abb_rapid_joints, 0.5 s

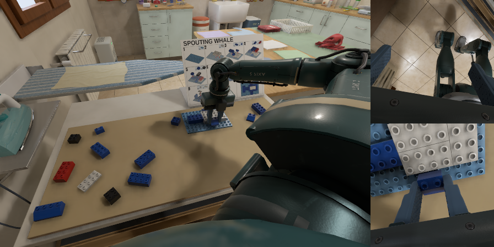R joints 88 91 -101 103 -93 77 -135, 357 -492 874, 0 0 -100, -53 -85 0, 30. L joints -6 121 33 126 -51 91 -133, 301 282 1125, 0 0 -100, 0 -100 0, 110. Torso joints 377. Base. Head -45 43. Camera 88 -59 1311, 52 -52 -68, -71 -71 0
T_ROB_R: MoveAbsJ [88.5,90.6,-101.2,103.2,-92.8,77.3,-134.9], vmax, fine, tool0;
T_ROB_R: g_MoveTo 30.5;
T_ROB_L: MoveAbsJ [-6.1,120.6,33.4,125.8,-50.7,90.8,-133.1], vmax, fine, tool0;
T_ROB_L: g_MoveTo 110.0;
Set_torso [376.9];
Set_base [0.0,0.0,0.0];
Set_head [-45.1,42.6];

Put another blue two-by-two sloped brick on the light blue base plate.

T_ROB_R: MoveAbsJ [86.0,89.1,-102.8,101.3,-93.3,73.3,-135.2], vmax, fine, tool0;
T_ROB_R: g_MoveTo 19.5;
T_ROB_L: MoveAbsJ [-6.4,120.9,33.5,125.6,-50.6,90.6,-133.1], vmax, fine, tool0;
Set_base [0.2,0.0,0.0];
